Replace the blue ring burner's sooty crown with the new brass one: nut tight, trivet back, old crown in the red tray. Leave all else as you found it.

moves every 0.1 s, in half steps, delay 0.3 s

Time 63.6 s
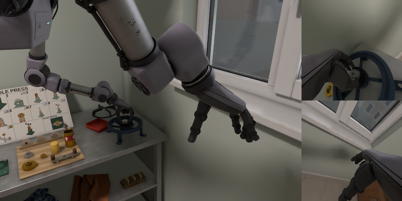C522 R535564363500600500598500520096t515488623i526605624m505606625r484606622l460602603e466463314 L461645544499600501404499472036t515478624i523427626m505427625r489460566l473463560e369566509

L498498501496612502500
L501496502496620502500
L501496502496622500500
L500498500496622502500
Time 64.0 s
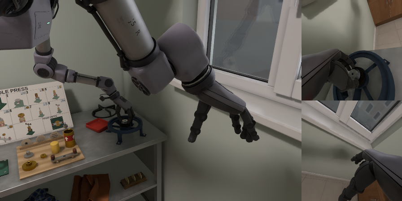C522 R535564363500600500598500520096t515488623i526605624m505606625r484606622l460602603e466463314 L461645544500600502409499542036t515478624i523427626m505427625r489460566l473463560e373561526

L501498502497624504500
L502498499497624504500
L502500499499620503500
L499500498500608504500
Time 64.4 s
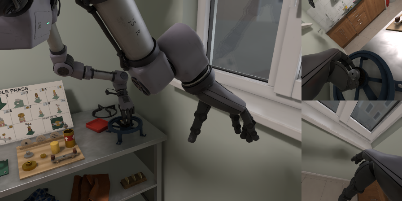C522 R535564364500600500598500520096t515488623i526605624m505606625r484606622l460602603e467463314 L461645544501600502472499596036t515478624i523427626m505427625r489460566l473463560e394562531

L501500497500582504500
L500500500500550504500
L500500500502520504500
hold
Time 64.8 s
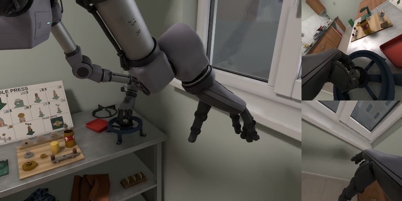C522 R535564363500600500598500520096t515488623i526605624m505606625r484606622l460602603e467463314 L461645545502600500553499585036t515478624i523427626m505427625r489460566l473463560e418563523

hold
Lt500499500i500503499m500501500
Lt500496500i499506499m500504500
Lt500492500i499509500m500508500
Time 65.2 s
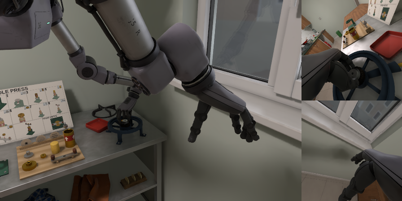C522 R535564363500600500598500520096t515488623i526605624m505606625r484606622l460602603e467463314 L461645544500600500571500571036t515478624i523427626m505427625r489460566l473463560e423562519

L500500500500496500500t500490500i499510500m500510500
L500500500500478500500t500498500i500499500m500501500
L500500500500454500500t501493498i500501499m500503498r500500499l500500498
L500502500500420500500t502486496i500504498m500506497r500500497
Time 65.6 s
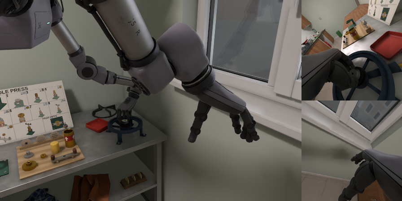C522 R535564363500600500598500520096t515488623i526605624m505606625r484606622l460602603e466463314 L461645544500600500570500571026t515474624i522434625m505431625r489460566l473463560e423562519

L498502501500394500500t502484495i499507498m500508496l500500497
L496500500499378498500t502483496i499509498m500510497r500500497
L497500499499378498500t503484496r500500497l500500498
L497502499499378498500m500511497l500500498
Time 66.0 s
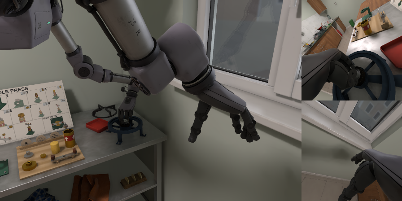C522 R535564363500600500598500520096t515488623i526605624m505606625r484606622l460602603e466463314 L461645544499600501535500594025t514472624i522433625m505431625r489460564l473463558e417562524

L497502499500376500500r500500497l500500498
L496502497500376500500
L498502496501376497500m500510496r500499497l500499498
L498502496501386497500
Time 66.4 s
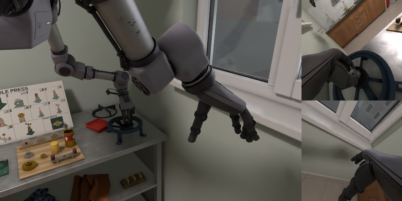C522 R535564364500600500598500520096t515488623i526605624m505606625r484606622l460602603e466463314 L461645544499600500451499587025t514472624i522434625m505431626r489460560l473462555e393562532

L498502496501396497500
L501502497502402499500r500499499l500499498
L501502497502404499500
L501502497500404500500
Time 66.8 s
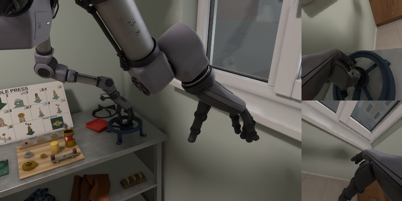C522 R535564364500600500598500520096t515488623i526605624m505606625r484606622l460602603e466463314 L461645544499600500402500521025t514472624i522434625m505432626r488459557l473462553e372562525

L501502497500404500500
L503502496503402501500
L503502496503398501500
L504502498500388500500
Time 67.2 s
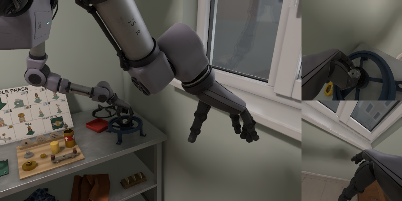C522 R535564363500600500598500520096t515488623i526605624m505606625r484606622l460602603e466463314 L461645544500600499411500455025t514472624i522434625m505432626r488458556l472461551e369566508

L502502499500380500500
L502500499501378502500t505483495i499507498r500499499l500499499
L503500501501376502500
L503500501501378502500
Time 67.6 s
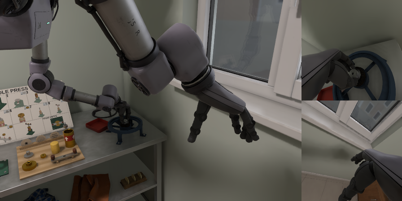C522 R535564363500600500598500520096t515488623i526605624m505606625r484606622l460602603e466463314 L461645544501600499467499406025t513473624i522434625m505432626r488458556l472461551e378570495

L503500501501376502500
L503500501499378503500
L504500503498386501500
L504500503500402500500
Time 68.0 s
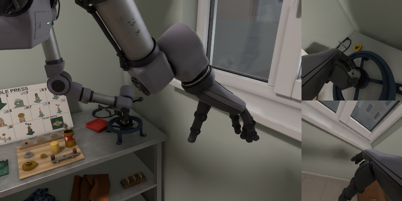C522 R535564363500600500598500520096t515488623i526605624m505606625r484606622l460602603e466463314 L461645544501600500552500415025t514473624i522434625m505432625r488457556l472460550e399572492

L501500502501432502500
L501500502499466503500
hold
hold
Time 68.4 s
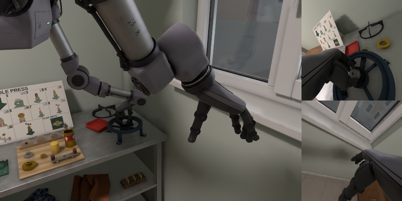C522 R535564363500600500598500520096t515488623i526605624m505606625r484606622l460602603e466463314 L461645544500600500596500473025t514472624i522434625m505432626r488457556l472460550e418569500

Lt503487496i499507498m500508497
L502500504499504498500t501495499i500502499m500503499
L502498504499522498500t500501500i500499500m500499500
L502496504502546499500
L501498502502580499500t500501500i500499500m500499500
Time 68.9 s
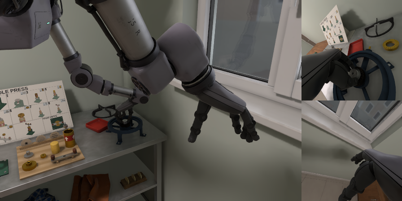C522 R535564363500600500598500520096t515488623i526605624m505606625r484606622l460602603e466463314 L461645544499600500598501481025t515472624i522434625m505432626r488457556l472460550e421567503

L499500498500606500500t500501500
L496502495500620500500t500503500i500497500m500497500
L498500496502622499500t500504500i500496500m500496500
L499500498502624499500m500498500
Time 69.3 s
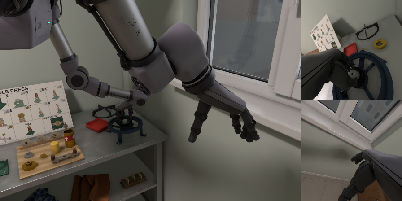C522 R535564364500600500598500520096t515488623i526605624m505606625r484606622l460602603e467463314 L462645545500600500587500451027t514474624i522433625m505430626r488457555l472460550e415570499

L499500498502624499500r500501503l500501503
L499500498499624498500i500499500r500503506l500501504
L496500497499624498500r500503506l500501505
L497498499498616496500t501501500r500502506l500501505
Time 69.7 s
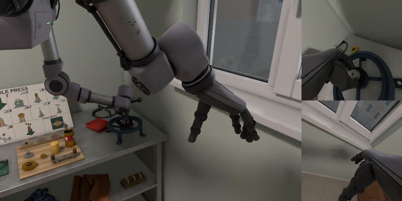C522 R535564363500600500598500520096t515488623i526605624m505606625r484606622l460602603e467463314 L462645544499600500520500402035t514478624i523429625m505427626r488457555l472460550e394572491

L497500499498610496500r500500505l500501504
L500498500499604498500l500501503
L500498500499596498500r500500502l500501502
L500498500499594498500
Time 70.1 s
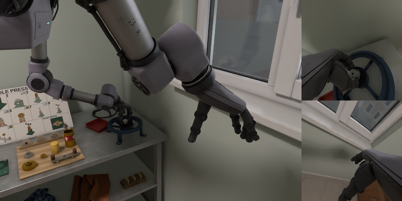C522 R535564363500600500598500520096t515488623i526605624m505606625r484606622l460602603e466463314 L461645544499600500438499422036t515478624i523428625m505427626r489460562l473461556e375569497

L498500501499598498500
L500498500497598499500
L500498500496604500500
L500498500496612500500
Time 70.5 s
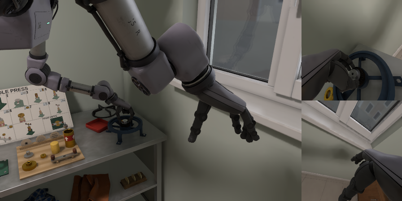C522 R535564363500600500598500520096t515488623i526605624m505606625r484606622l460602603e466463314 L461645544499600501402499481036t515479624i523428625m505427626r489460566l473463559e369565512

L500496500496618500500
L502496499496620502500
L502498499498622501500
L502498499496624502500
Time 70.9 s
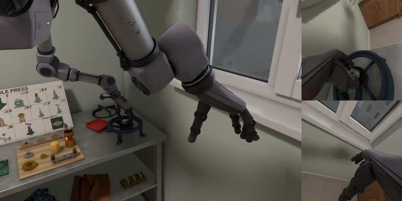C522 R535564364500600500598500520096t515488623i526605624m505606625r484606622l460602603e466463314 L461645544500600502415499553037t515479624i523428625m505427626r489460566l473463559e376561529

L500498500497622504500
L502498499499622503500
L501500497499612503500
L501500497500594504500
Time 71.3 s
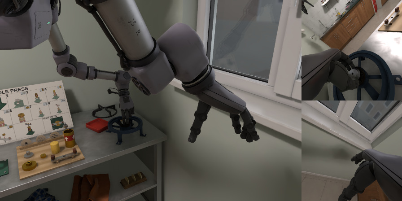C522 R535564364500600500598500520096t515488623i526605624m505606625r484606622l460602603e467463314 L461645544501600501486499599037t515479624i523428625m505427626r489460566l473463559e399562530

L500500500500564504500
L501500497
L499500498501508502500
hold
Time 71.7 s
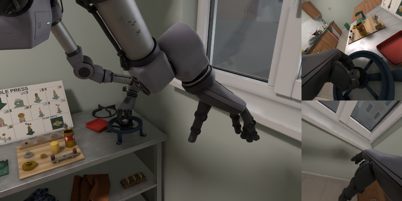C522 R535564363500600500598500520096t515488623i526605624m505606625r484606622l460602603e467463314 L461645545501600500560499580037t515479624i523428625m505427626r489460566l473463559e419563522

hold
Lt500497500i500503500m500504499
Lt500493500i499506500m500508499
Lt500490500i499509500m500510500
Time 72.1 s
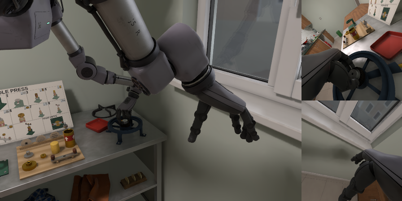C522 R535564363500600500598500520096t515488623i526605624m505606625r484606622l460602603e467463314 L461645544500600500570500571037t515479624i523428625m505427626r489460566l473463559e422563519

L500500500500496500500t500498500i500502500m500501500
L500500500500478500500t500495498i500500499m500502498r500500499l500500499
L500502500500454500500t501488497i500502499m500505497r500500497l500500497
L498502501500420500500t501485495i500505498m500507497
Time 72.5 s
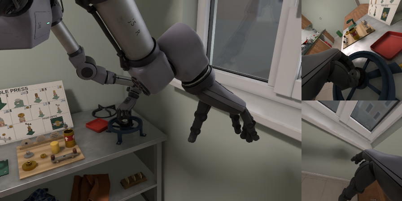C522 R535564363500600500598500520096t515488623i526605624m505606625r484606622l460602603e466463314 L461645544500600500570500571026t515474625i522434625m505432626r489460566l473463559e422563519

L498500501500394500500t502486496r500500497l500500497
L496500500500380500500t503485496i499508498m500510497r500500497l500500498
L497500499500376500500l500500498
L497500499499378498500r500500497l500500498
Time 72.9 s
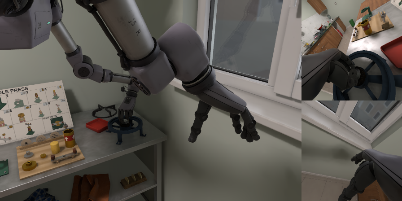C522 R535564363500600500598500520096t515488623i526605624m505606625r484606622l460602603e466463314 L461645544500600500535500594025t514472624i522433625m505431625r489460563l473463557e417562524

L497500499499376498500m500509497l500499498
L496500497499376498500r500499497l500499498
L496500497499378498500
L498500496501384497500
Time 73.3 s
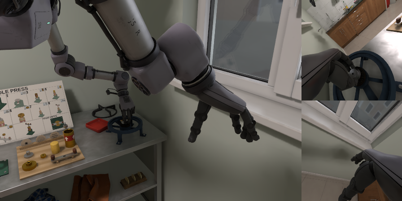C522 R535564363500600500598500520096t515488623i526605624m505606625r484606622l460602603e466463314 L461645544499600500451499587025t514473624i522434625m505432625r489460560l473463554e393562532

L498500496502398499500r500499498l500499499
L500500496502404499500
L501500497502404499500
L500500496502404499500t504485496r500499499l500499499
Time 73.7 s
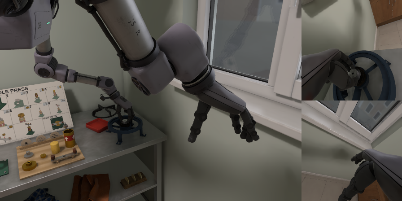C522 R535564364500600500598500520096t515488623i526605624m505606625r484606622l460602603e466463314 L461645544500600500402500521025t514473624i522434625m505432625r488459557l473462552e372561525

L501500497502404499500
L503500496500400500500
L503500496500392500500
L504500498501384502500
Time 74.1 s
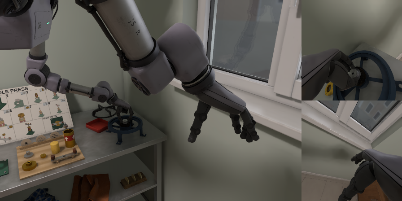C522 R535564364500600500598500520096t515488623i526605624m505606625r484606622l460602603e466463314 L461645544500600500411500455025t515473624i522434625m505432625r488458556l472460551e369566507

L505500497503380501500
L505500497503376501500
L504500500501376502500
L504500500500378500500
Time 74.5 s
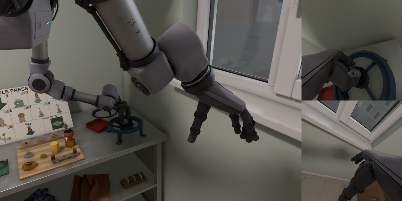C522 R535564363500600500598500520096t515488623i526605624m505606625r484606622l460602603e466463314 L461645544500600499468499405025t515473624i522434625m505432625r488457555l472460551e378570495

L504500500500378500500
L504500503499376503500
L504498503499386503500
L504498503501406502500
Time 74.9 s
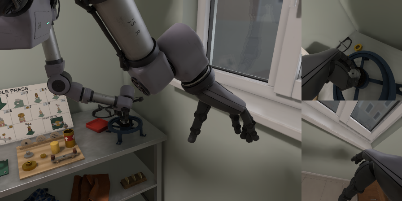C522 R535564363500600500598500520096t515488623i526605624m505606625r484606622l460602603e466463314 L461645544501600500553500415025t515473624i522434625m505432625r488457555l472460551e399572492

L502498504500436500500
L502498504498470501500
hold
hold
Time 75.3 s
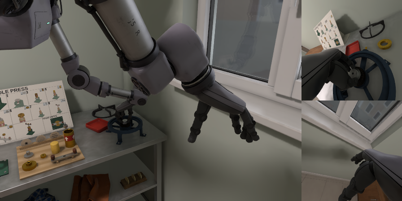C522 R535564363500600500598500520096t515488623i526605624m505606625r484606622l460602603e466463314 L461645544500600500596500474025t515473624i522434625m505432625r488457555l472460551e418569501

Lt503488498i499506499m500507498
L502498504502504499500t501496499i500502499m500502499
L502496504502522499500t500501500i500499500m500499500
L502496504500546500500
L501498502500580500500t500501500i500499500m500499500
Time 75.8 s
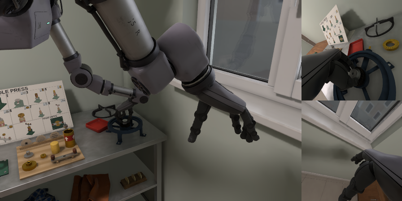C522 R535564363500600500598500520096t515488623i526605624m505606625r484606622l460602603e466463314 L461645544500600499598500481025t515473624i522434625m505432626r488457555l472460551e421567503

L499500498500606500500t500501500m500499500
L497502495500622500500t500503500i500496500m500497500r500501502l500501501
L499500498502622499500t500503500r500501503l500501503
L500500500501622497500t500503500r500501505l500501504
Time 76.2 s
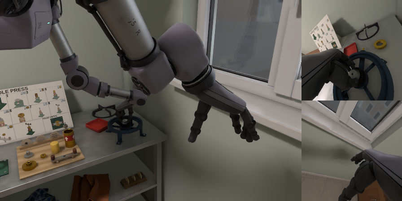C522 R535564364500600500598500520096t515488623i526605624m505606625r484606622l460602603e466463314 L462644545500600500588500452027t515474624i522433625m505431626r488457555l472460551e415570499

L499500498501622497500i500498500r500501505l500501505
L499500498501622497500r500501506l500501504
L496500497499622498500r500501505l500501504
L497500499499616498500
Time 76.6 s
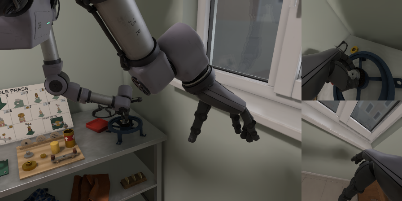C522 R535564363500600500598500520096t515488623i526605624m505606625r484606622l460602603e467463314 L462644544499600499519499402034t515477624i523429625m505428626r488459558l473461553e394572491

L498498501499612498500r500500502
L500498500498604496500l500500501
L500498500498598496500
L498498501499596498500
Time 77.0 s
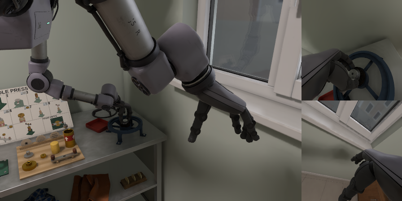C522 R535564363500600500598500520096t515488623i526605624m505606625r484606622l460602603e466463314 L461645544498600500438499422035t515478624i523428625m505428626r489460565l473462559e375569497

L498498501499596498500
L500500500497598499500
L500500500496602502500
L500498500496610502500
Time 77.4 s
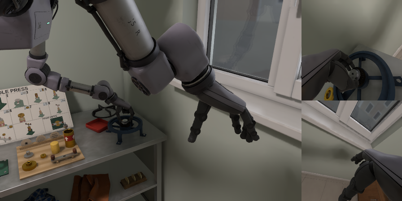C522 R535564363500600500598500520096t515488623i526605624m505606625r484606622l460602603e466463314 L461645544499600501402499482036t515478624i523428625m505428626r489460566l473462559e368565512

L501496502496616500500
L501496502496622500500
L502496499496622502500
L502498499496624502500
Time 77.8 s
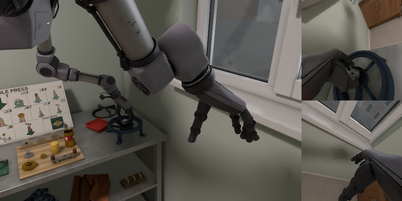C522 R535564364500600500598500520096t515488623i526605624m505606625r484606622l460602603e466463314 L461645544499600502415498552036t515478624i523428625m505428626r489460566l473462559e376561529

L502500499498622501500
L500500500499622503500
L501500497500612504500
L501498497500596504500
